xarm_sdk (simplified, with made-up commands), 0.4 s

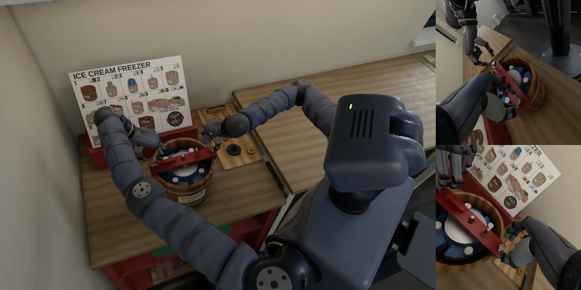R 498 -118 250, 0 0 -100, 96 -28 0, 33, tips 15 23 124, 24 71 125, 6 71 125, -10 40 66, -21 39 60. L 613 73 250, 0 0 -100, 64 76 0, 33, tips 15 -23 124, 24 -71 125, 6 -70 125, -10 -41 65, -22 -40 58. Base. Camera 101 396 1063, 36 -51 -78, -76 -64 6
right.set_servo_cartesian([498.4, -117.6, 250.4, -180.0, 0.0, 73.8])
right.set_gripper_position(293)
right.move_thumb(15.0, 23.1, 124.1)
right.move_index(23.8, 71.1, 125.4)
right.move_middle(6.1, 71.2, 125.2)
right.move_ring(-10.2, 39.9, 66.0)
right.move_little(-21.4, 38.8, 59.8)
left.set_servo_cartesian([613.4, 72.6, 249.8, -179.9, -0.2, 139.9])
left.set_gripper_position(293)
left.move_thumb(15.2, -22.6, 124.1)
left.move_index(23.6, -71.2, 125.4)
left.move_middle(6.4, -70.3, 125.0)
left.move_ring(-10.2, -40.6, 64.6)
left.move_little(-21.6, -39.6, 57.6)
base.move(0.0, 0.0, 0.0)

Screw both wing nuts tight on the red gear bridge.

right.set_servo_cartesian([498.3, -117.9, 253.5, -180.0, 0.0, 73.8])
right.set_gripper_position(297)
right.move_thumb(15.1, 22.9, 124.1)
right.move_index(24.0, 71.6, 125.9)
right.move_middle(6.1, 71.3, 124.8)
right.move_ring(-10.2, 40.0, 66.5)
right.move_little(-21.1, 38.7, 59.9)
left.set_servo_cartesian([617.7, 88.4, 258.6, -177.9, 0.5, 149.9])
left.set_gripper_position(292)
left.move_thumb(15.2, -21.9, 124.9)
left.move_index(23.5, -70.8, 125.4)
left.move_middle(6.2, -69.9, 125.2)
left.move_ring(-10.2, -40.6, 66.1)
left.move_little(-21.9, -39.7, 58.5)
